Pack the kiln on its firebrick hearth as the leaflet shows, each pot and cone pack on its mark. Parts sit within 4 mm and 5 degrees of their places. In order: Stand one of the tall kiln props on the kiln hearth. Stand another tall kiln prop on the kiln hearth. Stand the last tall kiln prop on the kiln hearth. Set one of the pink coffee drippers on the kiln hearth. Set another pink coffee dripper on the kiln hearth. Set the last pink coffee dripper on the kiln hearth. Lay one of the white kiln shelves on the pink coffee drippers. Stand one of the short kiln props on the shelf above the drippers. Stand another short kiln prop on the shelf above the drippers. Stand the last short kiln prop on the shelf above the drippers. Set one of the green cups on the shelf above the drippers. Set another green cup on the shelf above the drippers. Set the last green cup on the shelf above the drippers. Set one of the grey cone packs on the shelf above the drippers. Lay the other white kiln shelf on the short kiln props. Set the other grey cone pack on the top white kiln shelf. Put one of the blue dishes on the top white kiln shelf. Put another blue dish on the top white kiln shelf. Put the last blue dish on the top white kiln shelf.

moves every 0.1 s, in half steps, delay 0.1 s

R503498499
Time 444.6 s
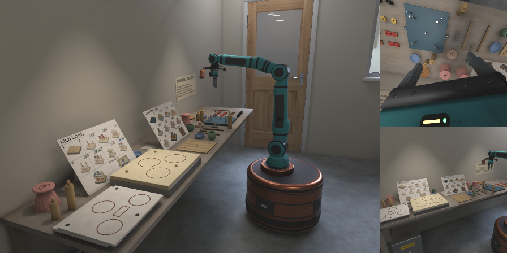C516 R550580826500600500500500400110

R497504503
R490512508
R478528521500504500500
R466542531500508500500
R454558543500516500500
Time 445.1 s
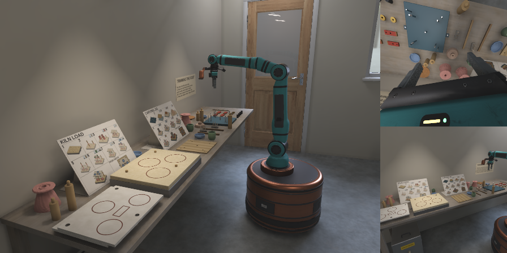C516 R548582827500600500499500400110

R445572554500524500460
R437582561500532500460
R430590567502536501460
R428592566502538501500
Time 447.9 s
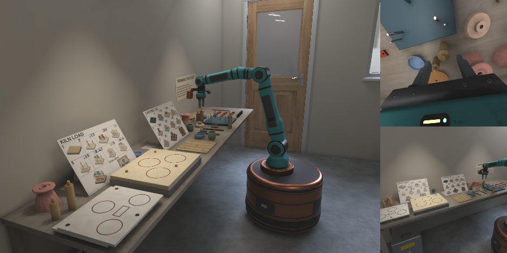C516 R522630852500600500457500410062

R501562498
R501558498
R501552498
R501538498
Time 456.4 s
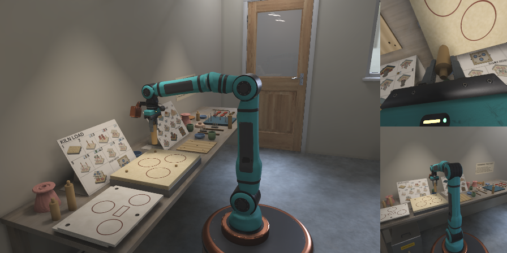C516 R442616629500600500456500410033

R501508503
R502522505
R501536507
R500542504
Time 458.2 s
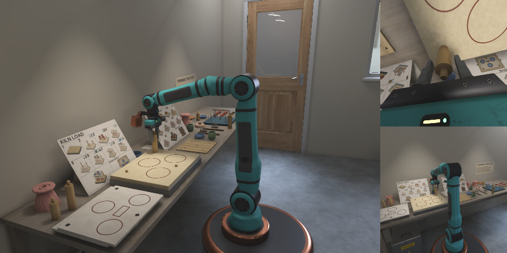C516 R441631630500600500456500410051

R501464498
R501438498
R503420499
R506408501
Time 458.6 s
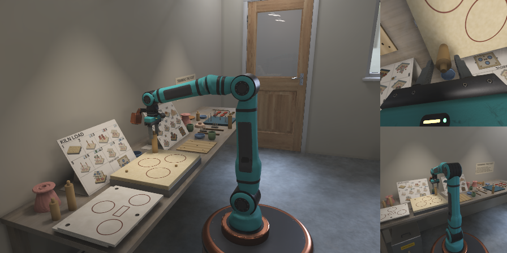C516 R441625630500600500456500410051

R512406508
R527418528
R544434548
R565456575
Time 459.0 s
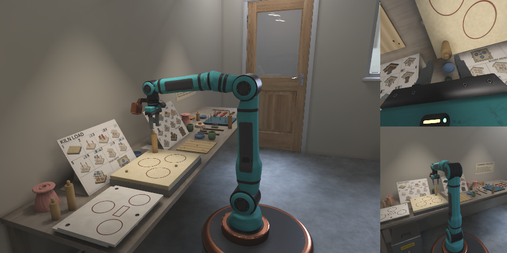C516 R443610633500600500456500410051

R581472594500500500511
R591484605
R595492609
R597494610
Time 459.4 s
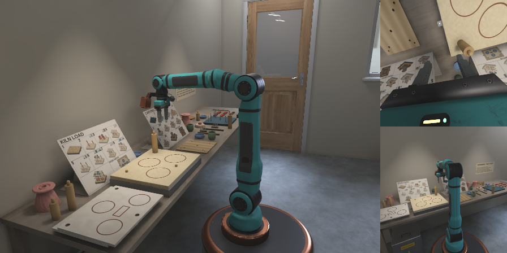C516 R456606648500600500456500410062

R597498610
R597498610
R595500611
R596502612
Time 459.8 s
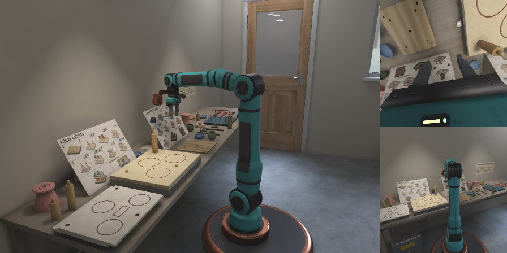C516 R472605667499600500456499410062

R596504612
R596504612
R596504612
R595504611
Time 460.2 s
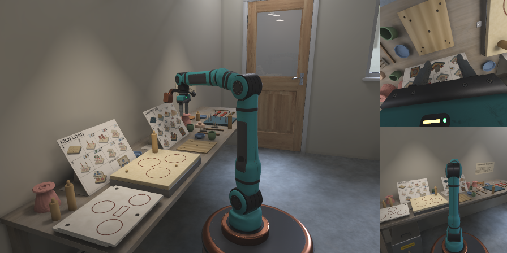C516 R488606686499600500456499410062

R596506612
R596504612
R596506612
R595506611
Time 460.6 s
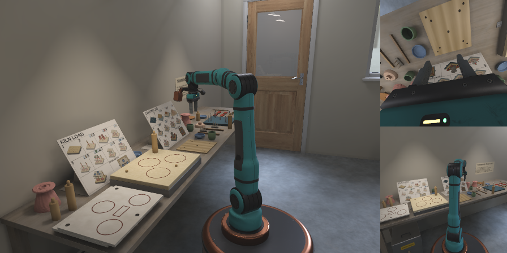C516 R504607705499600500456499410062

R595506611
R596504612
R596506612
R596506612
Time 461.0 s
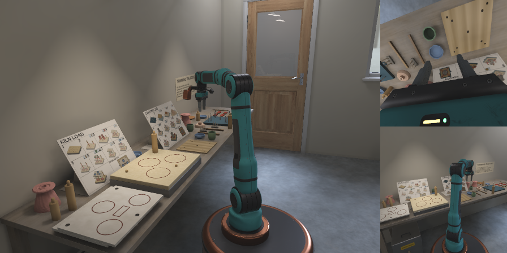C516 R519608724500600500456500410062

R595506611
R595504611
R595506609
R595506609
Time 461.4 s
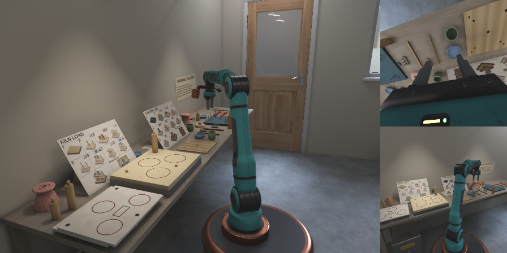C516 R535609743500600500456500410062

R595508609
R595508609
R595510609
R595510609
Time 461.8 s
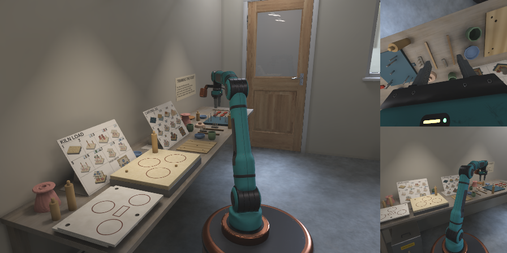C516 R551611761500600500456500410062

R595512609
R594514608
R593520606
R584526595
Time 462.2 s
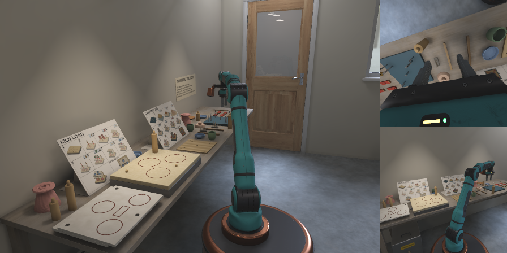C516 R566613780500600500456500410062

R574534584
R554544560
R536550541
R520548520
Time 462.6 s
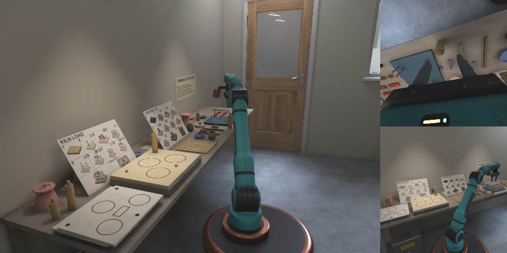C516 R578620794500600500456500410062

R510536507
R504522500
R501510498
hold
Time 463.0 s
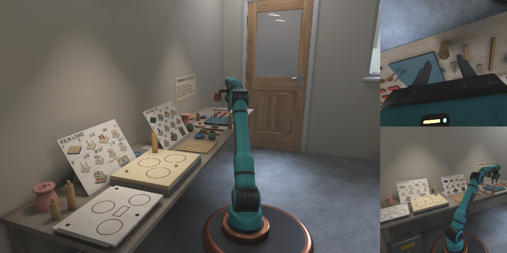C516 R579626796500600500456500410062

hold
hold
R501506498
R498518499
R498534499
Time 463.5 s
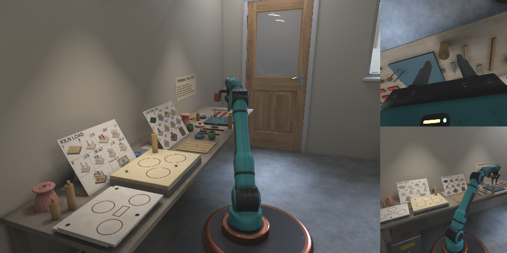C516 R579627796500600500456500410062

R498546499
R501556498
R501560498
R501558498
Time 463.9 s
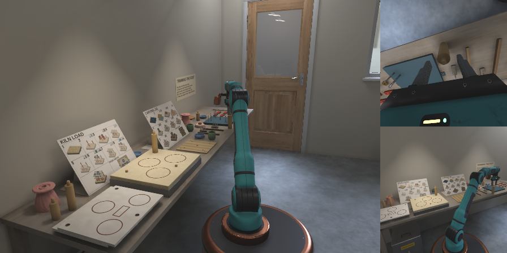C516 R579635796500600500456500410062

R501550498
R501538498
R501528498
hold
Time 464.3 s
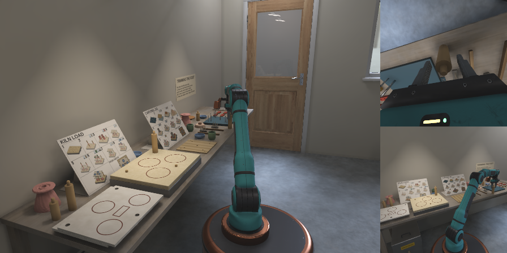C516 R579644796500600500456500410062

R501506498
hold
R501498498500500500460
R501498498500500500460
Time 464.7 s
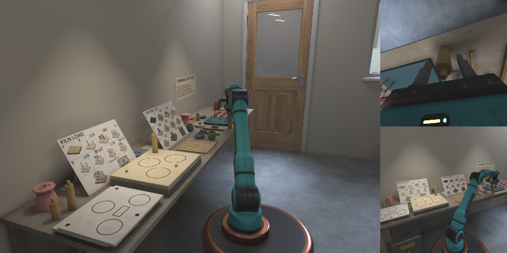C516 R579645796500600500456500410062

R501496498500500500460
R503498499500500500467
hold
hold
hold
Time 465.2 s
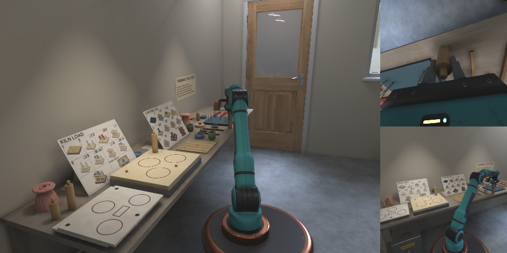C516 R579645796500600500456500410033

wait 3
R501484498
R500468496
R493446481502500501500
R482434461
R468434431
